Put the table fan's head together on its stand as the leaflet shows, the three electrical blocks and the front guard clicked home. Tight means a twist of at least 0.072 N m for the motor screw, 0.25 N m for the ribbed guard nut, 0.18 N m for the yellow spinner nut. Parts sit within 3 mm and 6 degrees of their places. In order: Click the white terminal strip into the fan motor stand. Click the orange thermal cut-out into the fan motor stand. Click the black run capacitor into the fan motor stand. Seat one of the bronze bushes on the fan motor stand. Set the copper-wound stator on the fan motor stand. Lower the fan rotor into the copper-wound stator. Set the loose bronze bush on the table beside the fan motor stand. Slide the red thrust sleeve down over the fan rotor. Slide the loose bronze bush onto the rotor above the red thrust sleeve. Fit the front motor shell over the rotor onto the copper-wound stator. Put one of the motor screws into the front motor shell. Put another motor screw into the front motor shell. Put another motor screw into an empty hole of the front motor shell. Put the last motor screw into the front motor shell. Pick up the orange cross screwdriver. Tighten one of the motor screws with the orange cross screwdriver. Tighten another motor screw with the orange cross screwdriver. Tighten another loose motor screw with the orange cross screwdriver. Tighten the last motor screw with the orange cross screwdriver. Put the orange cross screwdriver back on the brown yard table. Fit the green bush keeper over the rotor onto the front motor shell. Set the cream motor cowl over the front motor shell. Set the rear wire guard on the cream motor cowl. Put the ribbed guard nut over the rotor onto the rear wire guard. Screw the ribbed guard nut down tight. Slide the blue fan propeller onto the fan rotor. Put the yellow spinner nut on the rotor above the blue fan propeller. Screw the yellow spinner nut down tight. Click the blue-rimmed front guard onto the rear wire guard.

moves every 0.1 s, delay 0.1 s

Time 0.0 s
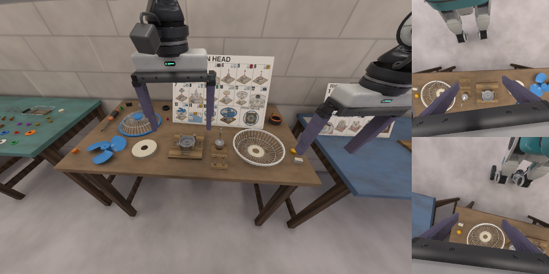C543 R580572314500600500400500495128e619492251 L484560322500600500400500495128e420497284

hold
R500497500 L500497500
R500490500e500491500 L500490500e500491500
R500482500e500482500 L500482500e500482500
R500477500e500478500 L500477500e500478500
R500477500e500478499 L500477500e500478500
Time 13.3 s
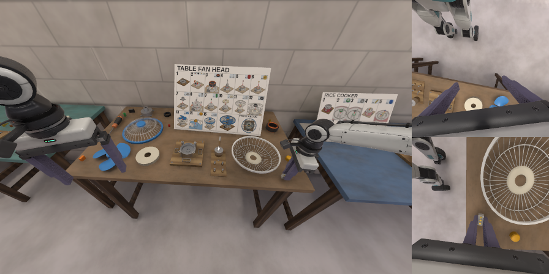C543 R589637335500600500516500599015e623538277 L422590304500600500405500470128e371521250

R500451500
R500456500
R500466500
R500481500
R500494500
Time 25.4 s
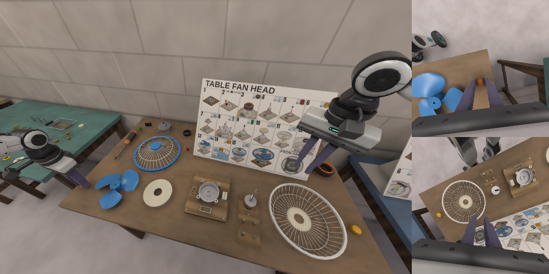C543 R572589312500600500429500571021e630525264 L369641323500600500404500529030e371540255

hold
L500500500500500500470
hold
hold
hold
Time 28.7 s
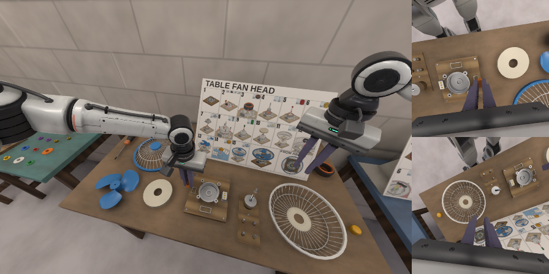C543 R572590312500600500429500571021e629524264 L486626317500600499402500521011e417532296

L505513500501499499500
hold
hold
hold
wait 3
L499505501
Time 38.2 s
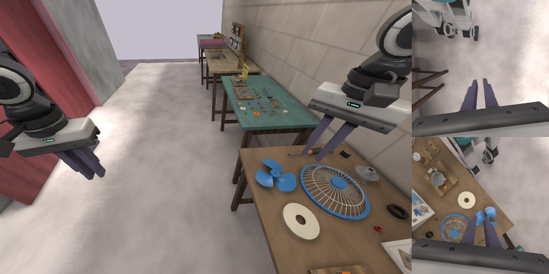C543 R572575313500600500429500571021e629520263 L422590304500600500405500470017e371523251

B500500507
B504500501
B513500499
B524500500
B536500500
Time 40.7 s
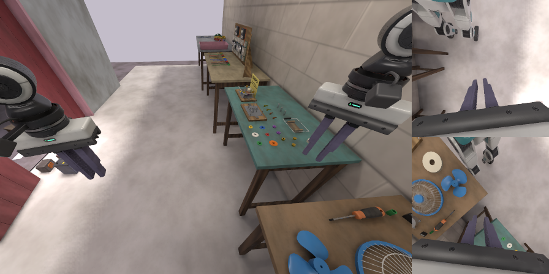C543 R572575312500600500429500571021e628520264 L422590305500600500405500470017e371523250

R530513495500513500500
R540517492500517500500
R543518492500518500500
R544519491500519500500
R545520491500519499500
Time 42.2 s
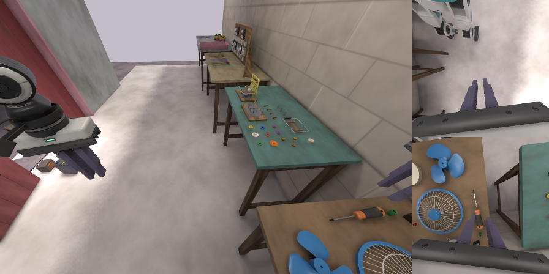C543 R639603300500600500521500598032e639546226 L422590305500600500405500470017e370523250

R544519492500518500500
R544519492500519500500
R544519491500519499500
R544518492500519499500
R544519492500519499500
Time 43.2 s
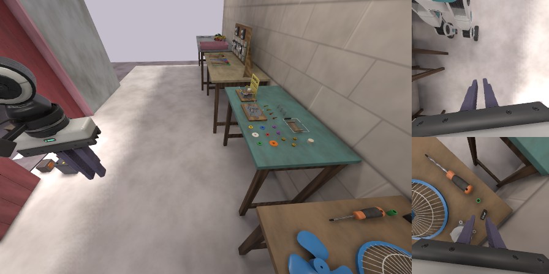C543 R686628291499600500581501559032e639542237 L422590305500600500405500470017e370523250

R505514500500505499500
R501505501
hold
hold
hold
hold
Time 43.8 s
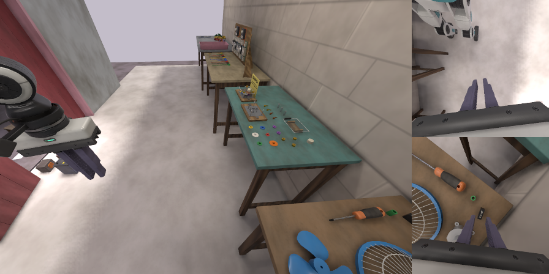C543 R688632292500600500584500555032e639541240 L422590305500600500405500470017e370523250

hold
R498505503500506500500
R497511506500512500500
R497515505500513499500
R499516502500510499500e498504507
R500515501500505500500e497505508 L501500500
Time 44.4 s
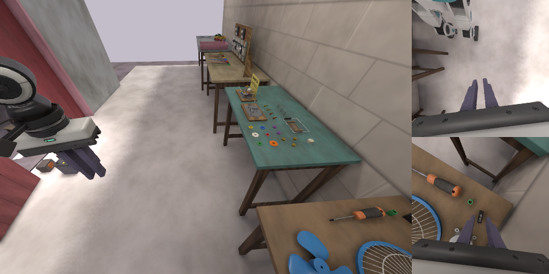C543 R687637293500600500591500541032e638542243 L422590305500600500405500470017e371523250

R500512501e498505508
R500507501
R500502500
hold
R500500499500500500468
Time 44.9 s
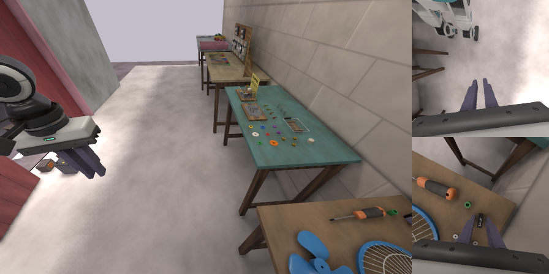C543 R687640294500600500592500539032e638542245 L423589305500600500405500470017e371523250

hold
R500500500
hold
hold
hold
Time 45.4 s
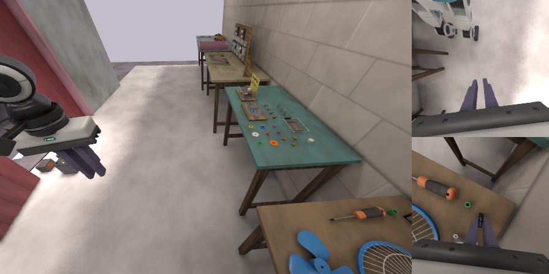C543 R687640294500600500592500539013e638542245 L423589305500600500405500470017e371523250

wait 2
R495486501500496500500
R488473502500492500500
R476470504500487501500
R465473506500483501500e503499472
R459477508500482500500e502500475
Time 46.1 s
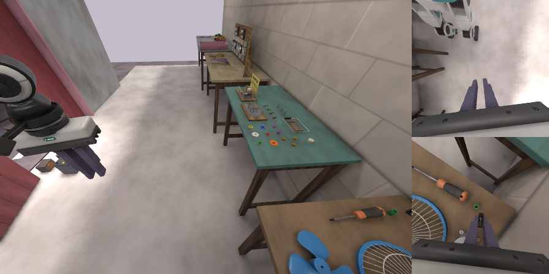C543 R679630295500600500585500552013e639542236 L423589305500600500405500470017e371523251

R457480507500482500500e501500480
R456482507499482501500
R455482508499482501500
R455482508500482501500
R455482508500482501500
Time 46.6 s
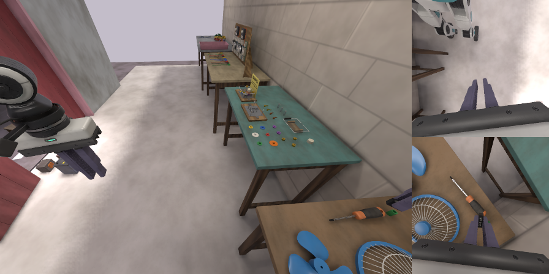C543 R656619299501600500563499578013e639542226 L423590305500600500405500470017e371523250

R455482508499482501500
R455482508499482501500
R455482508500482501500
R456482508500482501500
R456482508500482501500
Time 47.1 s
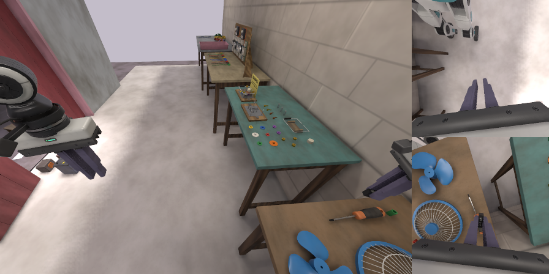C543 R629608303501600500529499596013e639541229 L423590305500600500405500470017e371523250

R457482508500483501500
R465485506499490501500
R475490504
R487495502500500500500
hold
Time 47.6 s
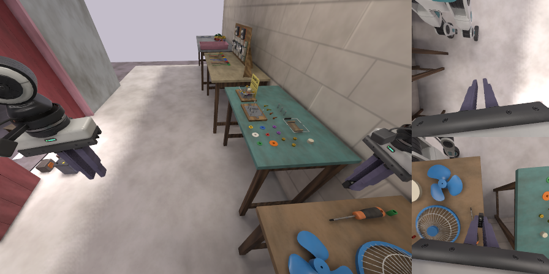C543 R613602306500600500514500599013e639540235 L423590305500600500405500470017e371523250

hold
R500500500
R499500501 L499500500 B499500499
B494500499
B486500500
B475500500
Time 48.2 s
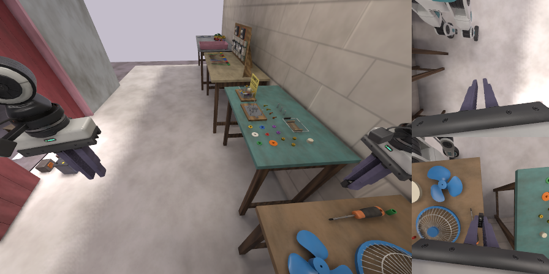C543 R612602306501600500514500599013e639539235 L422590305500600500405500470017e371523249

B465500500
B457500500
B450500500
B443500500
B438500500
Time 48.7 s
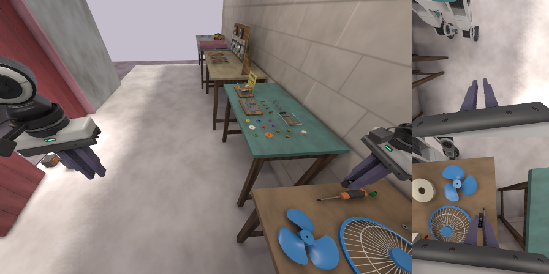C543 R612602306501600500514500599013e639539232 L422590305500600500405500470017e371523247

B434500499
B433500499
B433500500
B434500500
R500500500 B436500500
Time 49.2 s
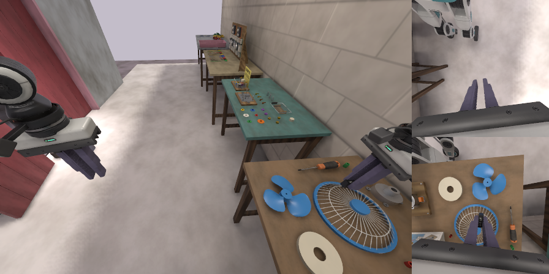C543 R612602306501600500514500599013e639540236 L422590305500600500405500470017e370523250

B441500500
B447500500
B454500499
B462500500
B471500500
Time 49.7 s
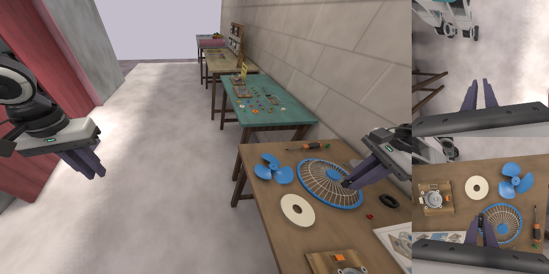C543 R612602306501600500514500599013e639540234 L422590305500600500405500470017e371523249

B481500500
B491500500
B498500497
B501500489
B501500478
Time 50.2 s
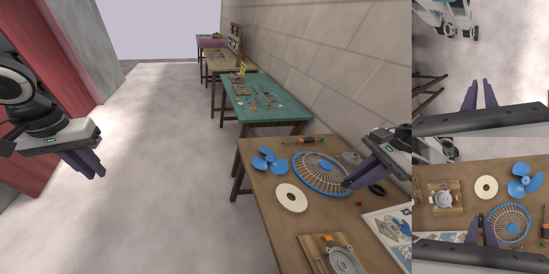C543 R612602306501600500514500599013e639540236 L422590305500600500405500470017e370523250

R501500499 B500500467
L501500500 B499500458
R501500499 B499500450
B500500442
B500500435
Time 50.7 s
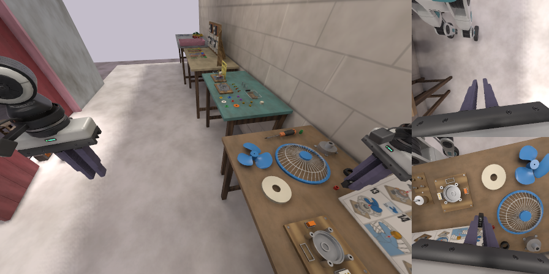C543 R613602306501600500514500599013e640540232 L423590305500600500405500470017e372523254

L501500500 B500500430
B500500426
B500500422
R500500499 L500500501 B500500421
B500500421
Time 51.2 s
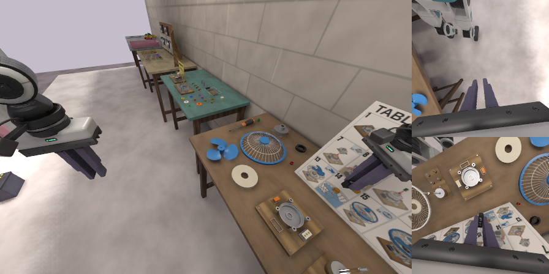C543 R613602306500600500514500599013e640540231 L423590305500600500405500470017e372523255

B500500422
B500500425
B500500429
B500500434
R500500501 B500500441
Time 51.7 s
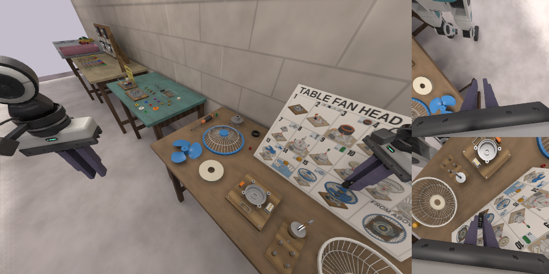C543 R612602305500600500514500599013e639540235 L423590305500600500405500470017e371523251

B500500449
L499500499 B500500457
B500500466
B500500476
R499500501 B500500486
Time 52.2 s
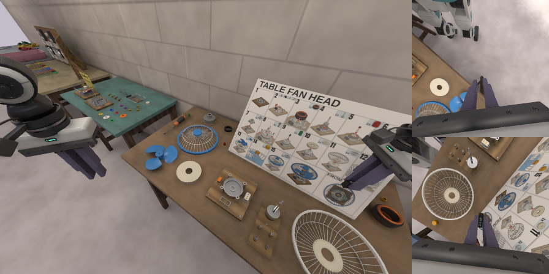C543 R613602306500600500514500599013e639540235 L423590305500600500405500470017e371523251

L499500500
hold
hold
hold
hold
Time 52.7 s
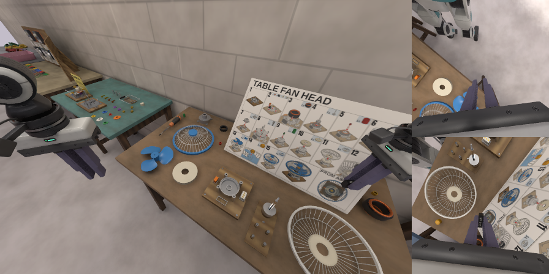C543 R612602306501600500514500599013e639540236 L422590305500600500405500470017e370523250

R495489500500493500500
R488480500500485500500
R474487501500477500500
R461501501499470500500
R452508502500466500500
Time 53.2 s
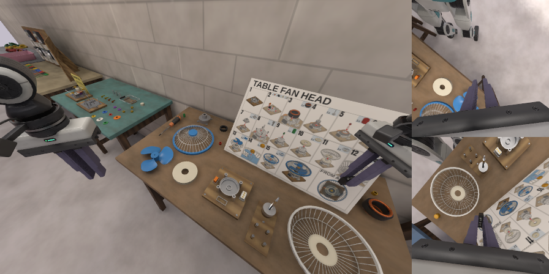C543 R604597306501600500487500599013e639539239 L422590305500600500405500470017e370523250

R449510502500464500500
R448509501500464501500
R448508501500464501500
R448507502500464501500e484492540
R448506502500464501500e481493542
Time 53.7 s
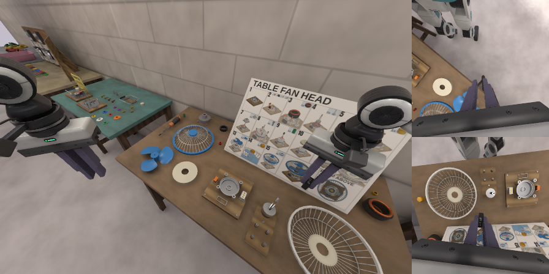C543 R576602306501600501427500569013e635537256 L422590305500600500405500470017e370523250

R448505502500464501500e478496542
R448507501500464501500e474498542
R448507502500464500500e469499543
R448507502500463500500e466501541
R449511502500463501500e461502538
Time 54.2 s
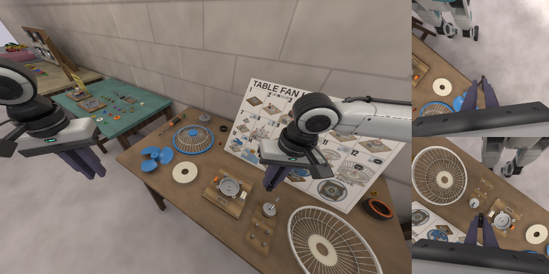C543 R548605307501600500400501506013e620535280 L422590305500600500405500470017e370523250

R451516502500464501500
R454522501500464501500
R457528501500464501500
R463534501500465501500
R471537501501467501500
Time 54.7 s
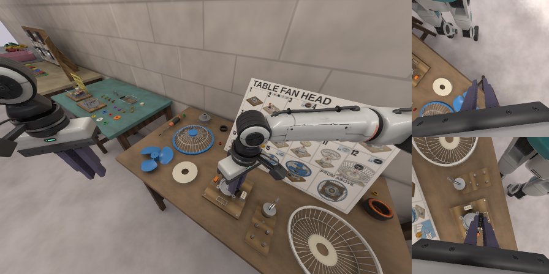C543 R522617307500600500419500441013e598539298 L422590305500600500405500470017e371523250

R482533501501474501500e480513508
R491525501501482501500e491509503
R497513501500490500500
R500504500500497500500
hold
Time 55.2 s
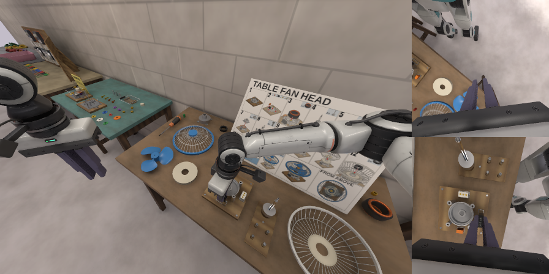C543 R515631308500600500446500416013e588547302 L422590305500600500405500470017e370523250

hold
hold
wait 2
R501505500
R502511500500499500500
R501514500
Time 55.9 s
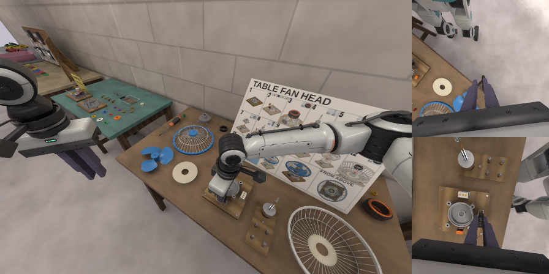C543 R516632308500600500446500416013e589547302 L422590305500600500405500470017e371523250

R500514500
R500511500
R500508500
hold
hold
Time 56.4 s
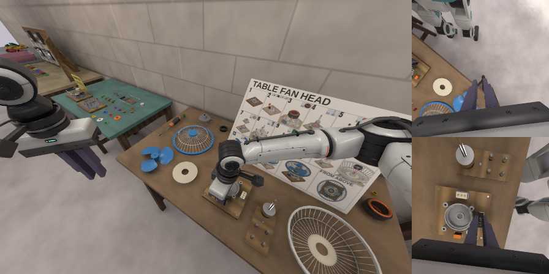C543 R516637308500600500446500416013e588550302 L422590305500600500405500470017e370523251

hold
R500508500
R500511500
R500513500
R500514500
R500516500
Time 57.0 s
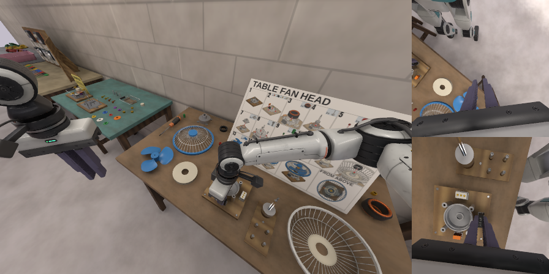C543 R516638308500600500446500416013e588551302 L422590305500600500405500470017e370524251

R500519500
hold
R500501502500500500500
hold
hold
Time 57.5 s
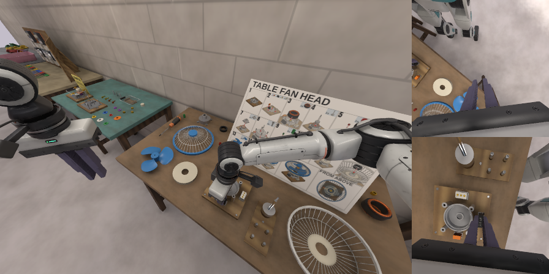C543 R516638308500600500446500416013e588551302 L422590305500600500405500470017e370524251

hold
hold
R500500502
hold
R500499502
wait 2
R500500502
R500501502500500500510
R500501502500500500506
hold
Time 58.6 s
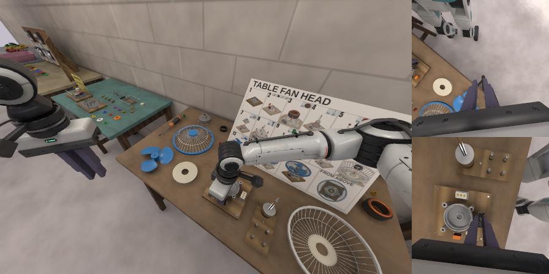C543 R516638308500600500446500416013e588551301 L422590305500600500405500470017e370523250

hold
hold
R500501501
hold
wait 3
R501485501500501500513
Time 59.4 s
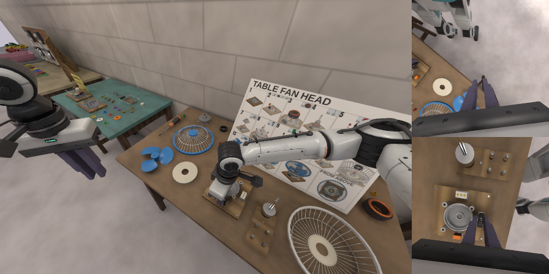C543 R516638308500600500446500416019e588551301 L422590305500600500405500470017e370523250

R505469502500503500500
R516461506501505500500
R528461508501507501500
R538466509501509501500e538479481 Le500499500
R544472509500509501500e540482477
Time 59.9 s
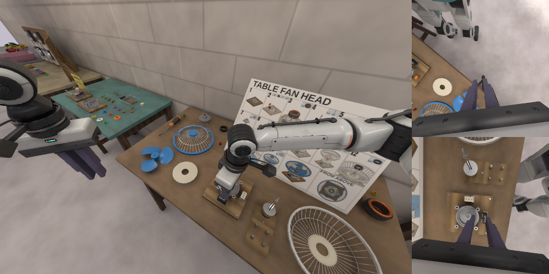C543 R522623310499600501440500420032e597544299 L422590305500600500405500470017e371523250

R547478507500509501500e540487471
R550482503500509501500
R552487499501508500500
R552492496501508500500
R552495493501509500500
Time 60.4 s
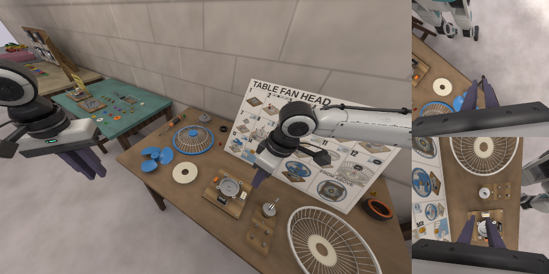C543 R551611313497600503427500432032e623538277 L422591305500600500405500470017e370523250

R552498491501509500500
R552501490501509500500
R552503488500509500500
R552505487500509500500
R552507488501509500500
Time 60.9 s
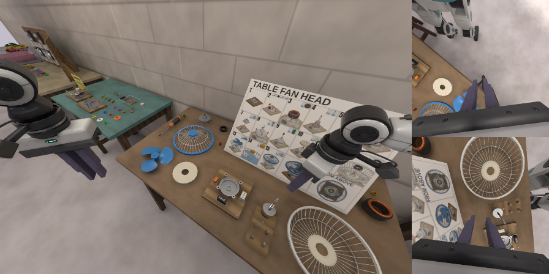C543 R577611308496600505417500444032e635539254 L422591305500600500405500470017e370523250

R552508488501509500500
R551509487501509500500
R551510488501509500500e500502459
R551511489501508500500e498503464
R551512490501508500500e497502470
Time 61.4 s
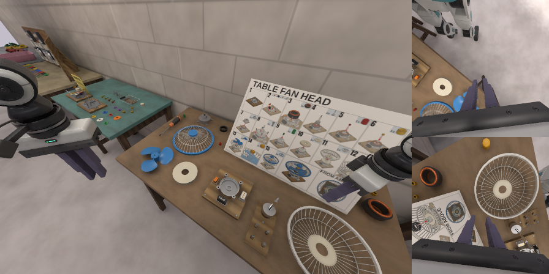C543 R608615301496600508408500460032e639540225 L422590305500600500405500470017e370523250

R551512491501509500500e496501476
R552513493501509499500e497501482
R552513495501509499500e498501488
R552513498501509500500e499501495
R552512502502509500500
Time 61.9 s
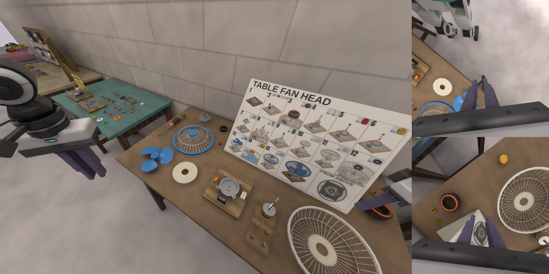C543 R633622298497599510403500474032e638541217 L422590305500600500405500470017e370523250

R552511507502509499500
R551510512501509499500
R547508521501509499500
R544506529501509499500
R539506534501508499500
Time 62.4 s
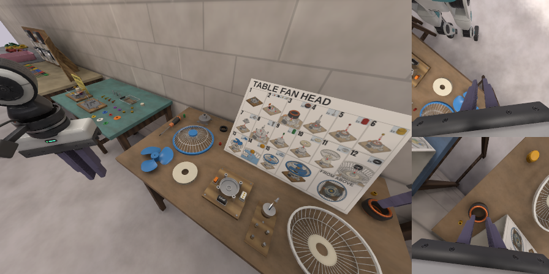C543 R664628305498599514400499493032e639541231 L422590305500600500405500470017e370523250

R532509535502508499500
R520515526501507499500
R510518514501504499500
R503513505501502499500
hold
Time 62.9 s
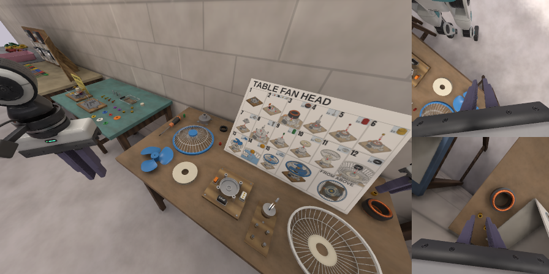C543 R676634317500599515400500504032e637543247 L422590305500600500405500470017e370523250

hold
hold
hold
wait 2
R499501501498493500500
R499502502495485499500
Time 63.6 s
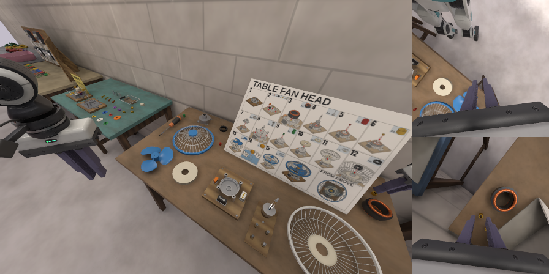C543 R676635318501599516400500504032e637543248 L422590305500600500405500470017e370523250

R499502502494483499500
R500501501495483499500
R500501501495483499500
R500501501495483499500
R500501502495483499500e493502519
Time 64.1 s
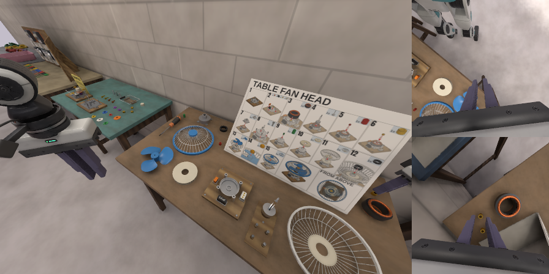C543 R675636319499600507403501474032e634545256 L422590305500600500405500470017e370523250

R500502501495484498500
R500507501497490499500
R500514500 L500500500
R500516500
R500513500
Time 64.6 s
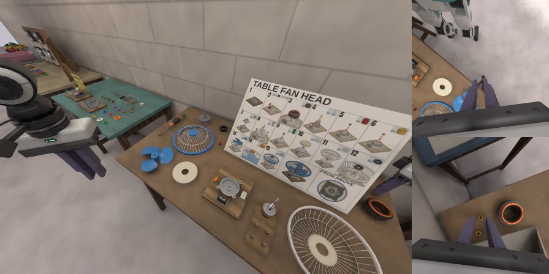C543 R675639319500600500411500454032e631547264 L422590305500600500405500470017e371523250

R500507500
hold
hold
R500500500500500500468
hold
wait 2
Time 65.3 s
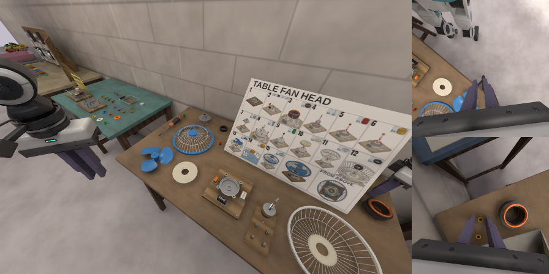C543 R675643319500600500411500454032e630549265 L422590305500600500405500470017e370523250

hold
hold
hold
hold
R497486496500496500500
R493473491500492500500
